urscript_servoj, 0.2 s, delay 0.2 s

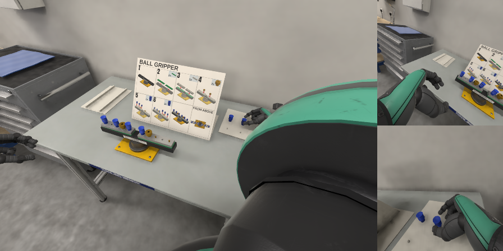R joints -29 32 49 79 94 -36 0, 312 -665 44, 69 34 -64, 49 -87 6, 18, tips 15 24 125, 15 70 126, 7 43 74, -10 41 66, -22 40 59. L joints 35 13 -6 78 61 -73 12, 588 93 183, -15 -75 -64, -98 20 0, 40, tips 15 -19 124, 24 -75 125, 7 -74 125, -10 -40 66, -22 -39 59. Torso joints 365. Base. Head -42 43. Camera 73 -56 566, 52 -49 -70, -67 -74 2
servoj([-0.5042, 0.5610, 0.8535, 1.3742, 1.6450, -0.6280, -0.0075]) # right
rq_move(207) # right
set_thumb([0.015, 0.024, 0.125]) # right
set_index([0.015, 0.070, 0.126]) # right
set_middle([0.007, 0.043, 0.074]) # right
set_ring([-0.010, 0.041, 0.066]) # right
set_little([-0.022, 0.040, 0.059]) # right
servoj([0.6139, 0.2221, -0.1102, 1.3683, 1.0654, -1.2691, 0.2057]) # left
rq_move(148) # left
set_thumb([0.015, -0.019, 0.124]) # left
set_index([0.024, -0.075, 0.125]) # left
set_middle([0.007, -0.074, 0.125]) # left
set_ring([-0.010, -0.040, 0.066]) # left
set_little([-0.022, -0.039, 0.059]) # left
set_torso([0.365])
set_base([0.000, 0.000, 0.0000])
set_head([-0.7330, 0.7513])

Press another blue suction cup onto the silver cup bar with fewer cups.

servoj([-0.4841, 0.5582, 0.8369, 1.3567, 1.6399, -0.6173, -0.0191]) # right
set_middle([0.006, 0.044, 0.074]) # right
set_little([-0.021, 0.040, 0.059]) # right
servoj([0.6147, 0.2219, -0.1104, 1.3666, 1.0656, -1.2689, 0.2050]) # left
set_thumb([0.015, -0.020, 0.124]) # left
set_index([0.024, -0.074, 0.125]) # left
set_little([-0.021, -0.039, 0.059]) # left
set_base([0.000, 0.000, 0.0001])
set_head([-0.7301, 0.7504])
